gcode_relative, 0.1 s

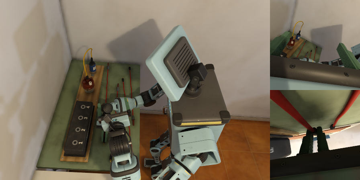R 469 42 31, 1 82 -58, -100 0 -2, 11. L 407 100 534, 21 -97 -7, -96 -22 20, 110. Base. Camera 359 615 1266, -5 -63 -77, -100 -2 9

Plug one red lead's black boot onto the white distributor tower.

T1 G91 G1 X-6.9 Y4.6 Z25.1 A-0.1 B-3.0 C0.1 S0.0
